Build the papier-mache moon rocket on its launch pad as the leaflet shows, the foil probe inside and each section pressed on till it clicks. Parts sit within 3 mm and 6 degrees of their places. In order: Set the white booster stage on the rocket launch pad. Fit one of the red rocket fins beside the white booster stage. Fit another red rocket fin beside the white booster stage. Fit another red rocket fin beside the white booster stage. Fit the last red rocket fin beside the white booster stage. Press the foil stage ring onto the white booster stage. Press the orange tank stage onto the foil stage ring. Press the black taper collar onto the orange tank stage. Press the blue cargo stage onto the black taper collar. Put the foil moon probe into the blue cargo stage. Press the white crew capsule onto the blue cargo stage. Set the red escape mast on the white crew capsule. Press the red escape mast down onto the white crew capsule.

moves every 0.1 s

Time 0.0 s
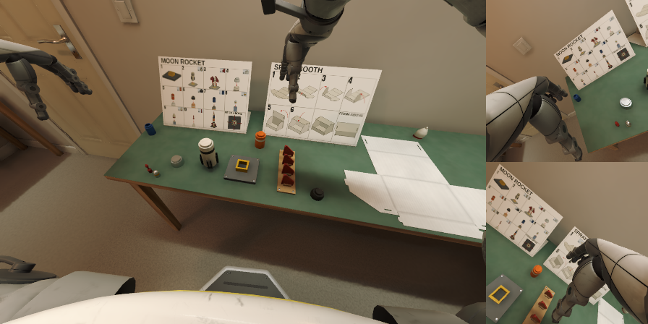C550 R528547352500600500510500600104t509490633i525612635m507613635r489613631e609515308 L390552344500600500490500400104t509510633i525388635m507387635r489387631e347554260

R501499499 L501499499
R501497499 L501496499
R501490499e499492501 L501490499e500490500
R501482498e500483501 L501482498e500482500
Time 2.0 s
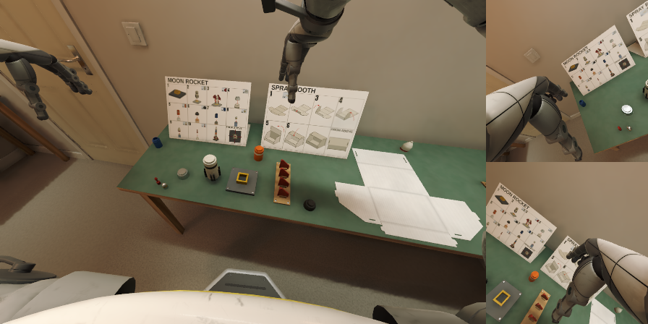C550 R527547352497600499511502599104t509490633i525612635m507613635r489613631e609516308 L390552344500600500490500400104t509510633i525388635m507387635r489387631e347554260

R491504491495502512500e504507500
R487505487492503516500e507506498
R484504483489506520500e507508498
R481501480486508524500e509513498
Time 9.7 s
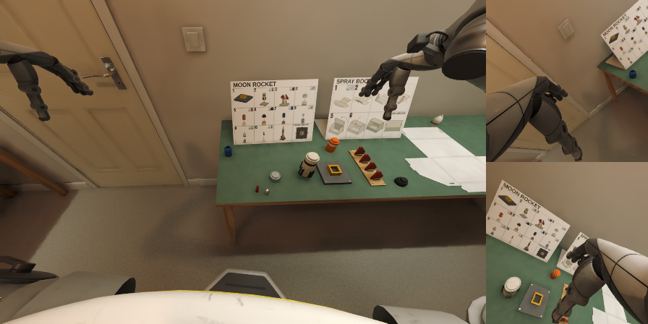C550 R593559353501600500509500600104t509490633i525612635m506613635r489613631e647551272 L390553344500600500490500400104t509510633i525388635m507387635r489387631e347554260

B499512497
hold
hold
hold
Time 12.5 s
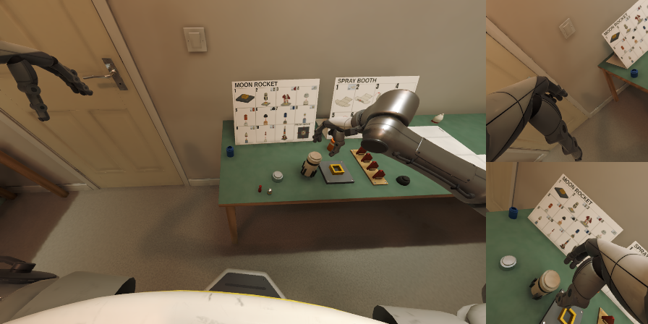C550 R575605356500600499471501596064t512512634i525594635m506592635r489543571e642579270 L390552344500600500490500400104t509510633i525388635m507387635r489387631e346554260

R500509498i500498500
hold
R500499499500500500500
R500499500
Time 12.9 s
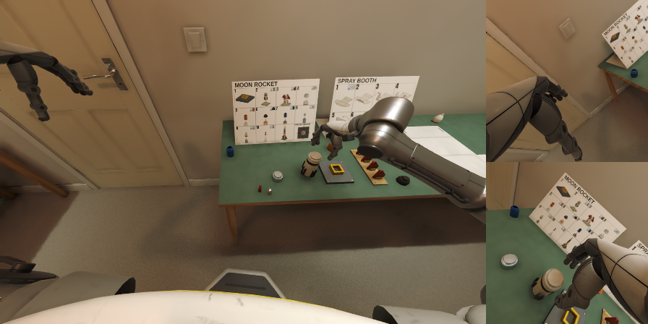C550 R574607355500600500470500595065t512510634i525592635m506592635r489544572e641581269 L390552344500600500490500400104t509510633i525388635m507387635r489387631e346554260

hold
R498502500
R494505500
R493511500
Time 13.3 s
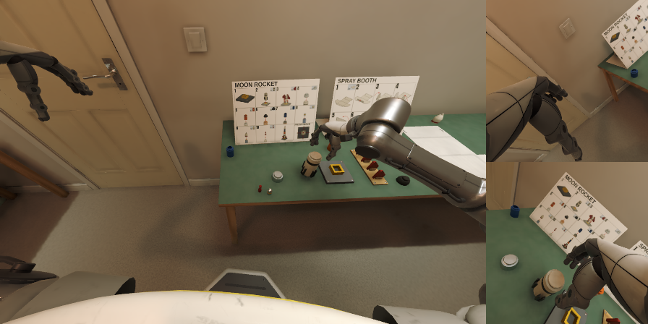C550 R573608356500600500470500595065t512510634i525592635m506592635r489544572e641582270 L390552344500600500490500400104t509510633i525388635m507387635r489387631e346554260

R494518500
R497523500
R499524499
R500519499
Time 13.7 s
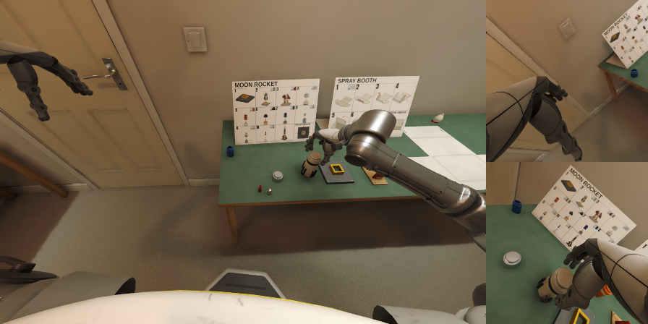C550 R571617356500600500470500595065t512510634i525592635m506592635r489544572e639588269 L390552344500600500490500400104t509510633i525388635m507387635r489387631e346554260

R500513499
R501507499
R501502499
hold
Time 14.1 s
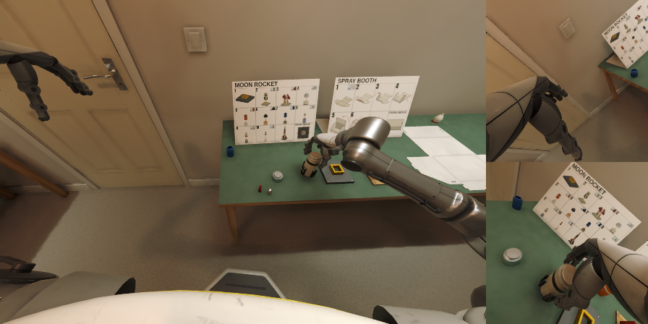C550 R571621356500600500470500595065t512510634i525592635m506592635r489544572e638590268 L390552344500600500490500400104t509510633i525388635m507387635r489387631e346554260

hold
R500500498t500502500i500498500m500498500
Rt501505500i500495500m500495500
Ri500495500
Rt501504500i500495500m500495500
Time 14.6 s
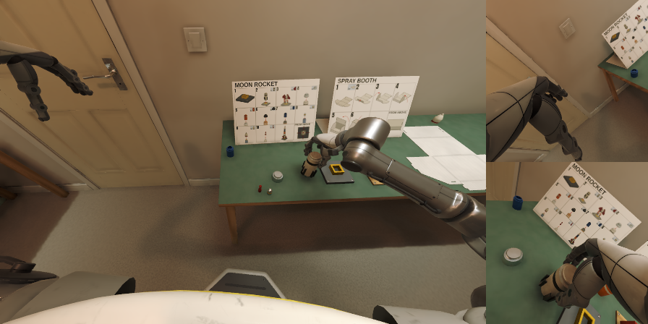C550 R571621356500600500470500595056t513514634i525587635m506587635r489544572e638590268 L390552344500600500490500400104t509510633i525388635m507387635r489387631e346554260

Rt501504500i500495500m500495500
Rt501504500i500495500m500495500
Rt501504500i500495500m501495500
Rt501504500i500495500m501495500
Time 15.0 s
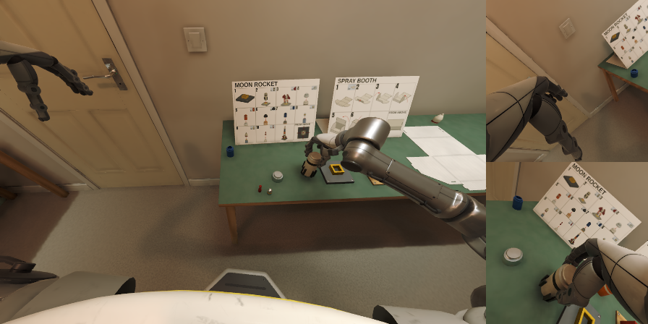C550 R571621356500600500470500595048t513517634i525581636m507582635r489544572e638590268 L390552344500600500490500400104t509510633i525388635m507387635r489387631e346554260

Rt500499500i500495500m500501500
Rt500506499i500498499m500498499r500500499
Rt501518497i499494499m499493498r500500497
Rt503529494i499489498m500487497r500500497
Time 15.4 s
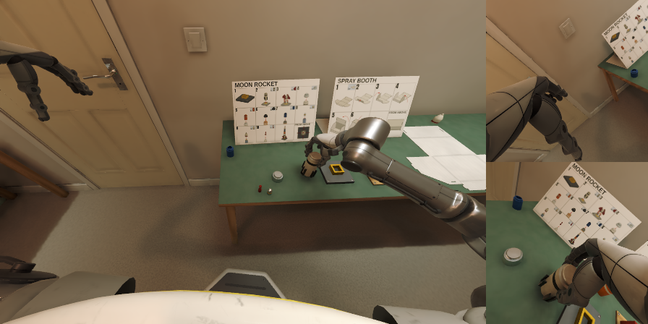C550 R571621356500600500470500595046t513519634i526581635m507582635r489544570e638590268 L390552344500600500490500400104t509510633i525388635m507387635r489387631e346554260

Rt502529493i499486497m500486496r500500497
Rt502528493i498484497m500485496r500500497
Rt502528493m499484496r500500497
Rt502528493r500500497
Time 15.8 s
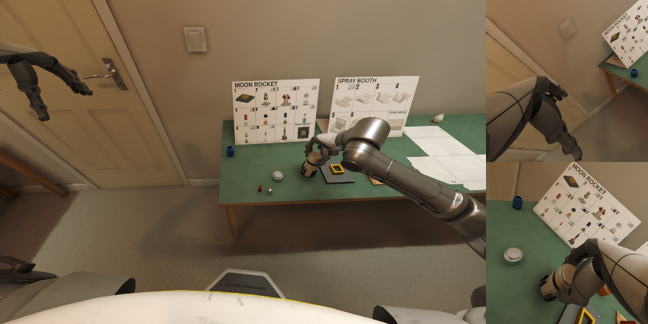C550 R571621356500600500470500595044t514520634i526580635m507581635r489544566e638590268 L390552344500600500490500400104t509510633i525388635m507387635r489387631e346554260

Rt502529493r500501497
Rt502529493r500501497
Rt502529493m500486496r500501497
R501499499t502529493
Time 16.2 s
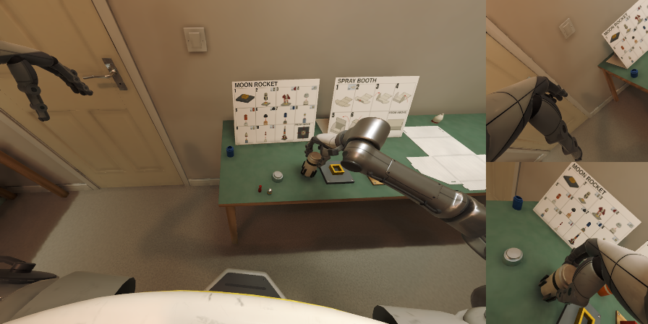C550 R571621356500600500470500595044t513520634i526580636m506581635r489545562e638590268 L390552344500600500490500400104t509510633i525388635m507387635r489387631e346554260

R501495499t502529493r500501498
R502489499t502529493
R506481500500502500500t502529493r500502499
R514475500500505500500t502529493
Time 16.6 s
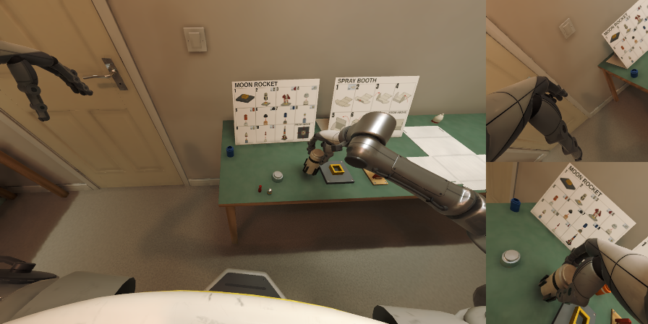C550 R573616356500600500472500596044t513520634i526580636m506581635r489547560e639588269 L390552344500600500490500400104t509510633i525388635m507387635r489387631e346554260

R526473501500508500500t502529493
R537474502500512500500t502529493
R545479502500515500500t502529493
R549485502500515500500t502529493
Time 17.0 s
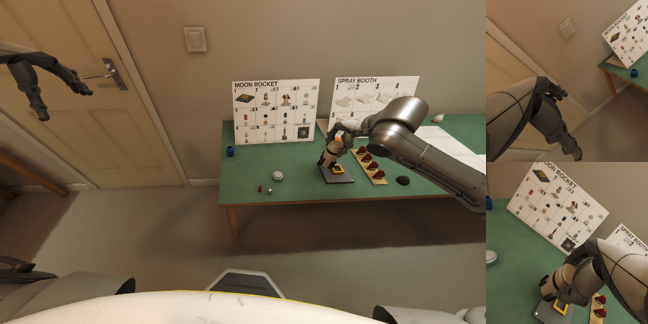C550 R589607357499600500490500600044t513520634i526580636m506581635r489547560e644580264 L389552344500600500490500400104t509510633i525388635m507387635r489387631e346554260

R546494503500514500500t502529493
R538502503500512499500t502529493
R525509501500508499500t502529493
R514512500t502529493
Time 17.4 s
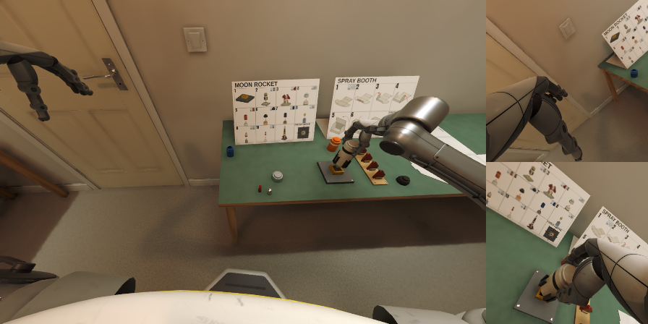C550 R603608358500600500505500600044t513520634i526580636m506581635r489547560e647577259 L389552344500600500490500400104t509510633i525388635m507387635r489387631e346554260

R505511499t502529493
R501508499t502529493
R500504499501501500500t501529493
Rt501529493
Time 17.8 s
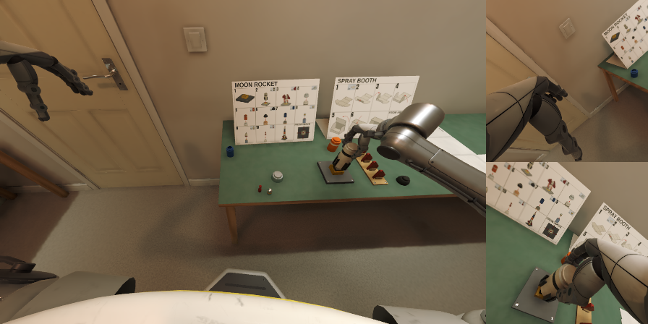C550 R604611358500600500506500600044t513520634i526580636m506581635r489547560e647579257 L389552344500600500490500400104t509510633i525388635m507387635r489387631e346554260

R500499499500500500500t501529493
Rt501529493
Rt501529493
Rt501529493
R499501499t501529493
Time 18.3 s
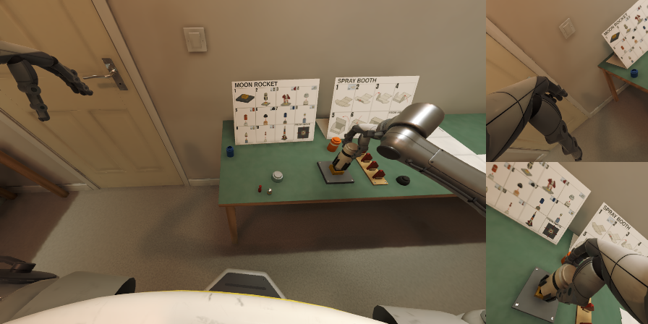C550 R604611358500600500506500600044t513520634i526580636m506581635r489547560e647579257 L389552344500600500490500400104t509510633i525388635m507387635r489387631e346554260

R499503500500500499500t501529493
R500504500t501529493
R500504499t501529493
R500505499t501529493
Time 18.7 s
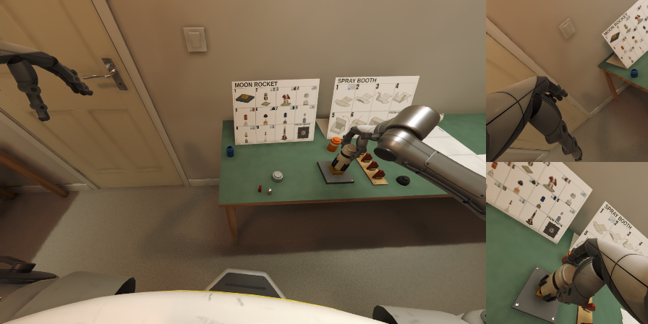C550 R604613358501600500506500600044t513520634i526580636m506581635r489547560e646580257 L389552344500600500490500400104t509510633i525388635m507387635r489387631e346554260

R500505499t501529493
R500505499t501529493
R500505499t501529493
R501504499t501529493
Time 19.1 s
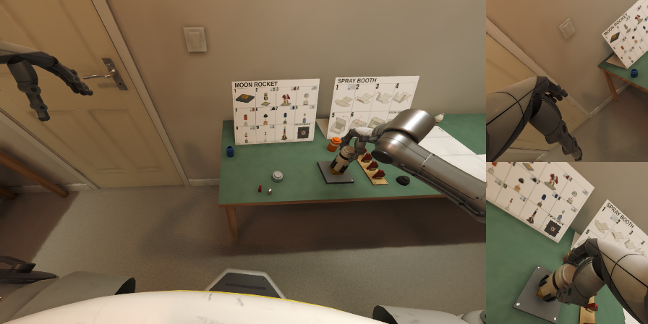C550 R603616359501600500506500600044t513520634i526580636m506581635r489547560e646582257 L389552344500600500490500400104t509510633i525388635m507387635r489387631e346554260

R501504499t501529493
R501505499t501529493
R500504499t501529493
R500502499t501529493
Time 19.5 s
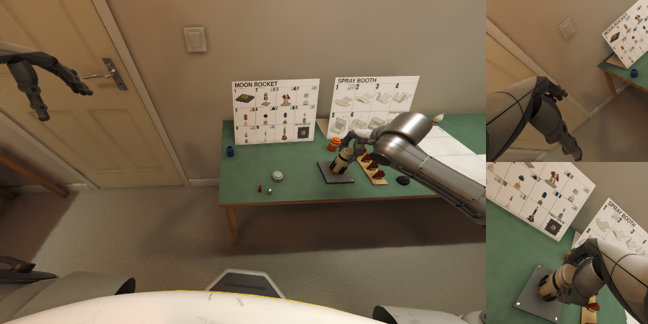C550 R604618359501600500506500600044t513520634i526580636m506581635r489547560e646583257 L389552344500600500490500400104t509510633i525388635m507387635r489387631e346554260

Rt501529493
Rt500529493
Rt500529493
Rt500522495i499489498m500489497
Rt500508499i500496499m500496499
R500499499t500499500i500501500m500501500
hold
Ri500501500m500501500
Rt500500499i500501500m500501500
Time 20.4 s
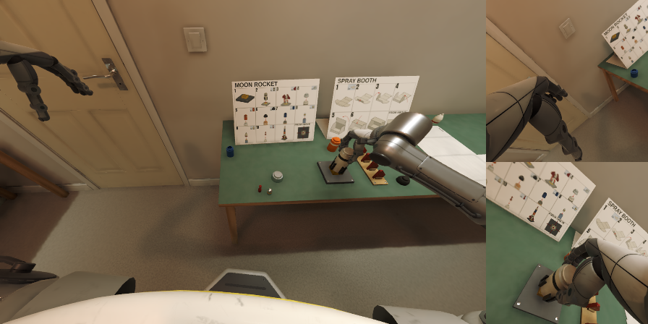C550 R603618359501600500506500600049t513517634i526582636m507583636r489547560e646583257 L390552344500600500490500400104t509510633i525388635m507387635r489387631e346554260

R501498499t500498500i500503500m500503500
R501492499t499494500i499507500m500507500r500499503
R500485499t499493500i500508500m500508500r500497507
R501475500t499495500i500506500m500505500r500497507
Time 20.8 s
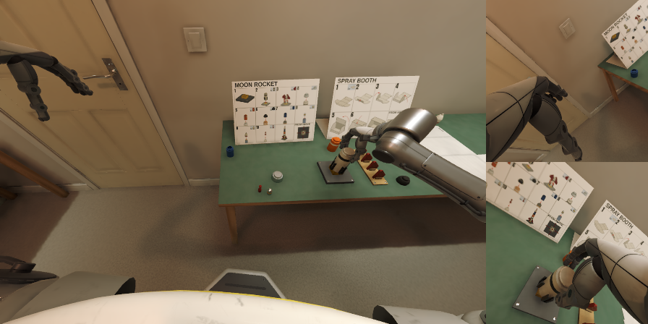C550 R604615359501600500506500600060t512512634i525588636m507589636r489545563e646581257 L389552344500600500490500400104t509510633i525388635m507387635r489387631e346554260

R504467502500500501500t500498500r500498507
R514470508500499502500
R526479514501498503500t500501500r500500503
R539489522502498504500
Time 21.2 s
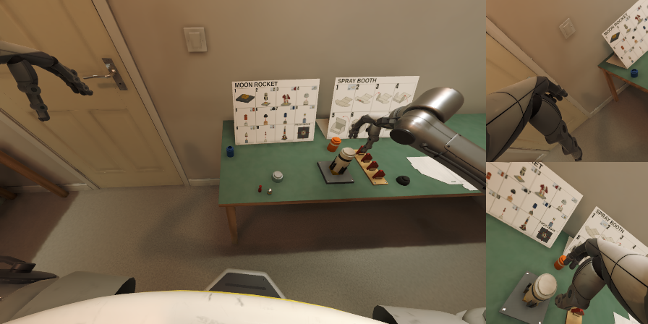C550 R611603363497600500504500600064t512511634i526591636m507591636r489544571e648574259 L390552344500600500490500400104t509510633i525388635m507387635r489387631e346554260

R546497527503497505500
R549504529503497506500
R549510529503498506500
R547515528504498505500
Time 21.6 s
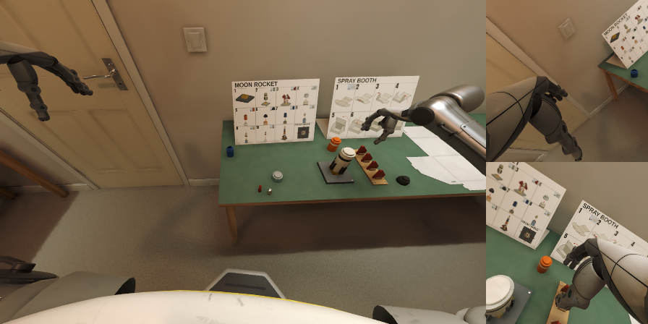C550 R631606376488599503500497600063t512511634i526591636m507591636r489544571e647573262 L389552344500600500490500400104t509510633i525388635m507387635r489387631e346554260

R545519527504498505500
R539525522503498504500
R530529517502498503500
R518535510
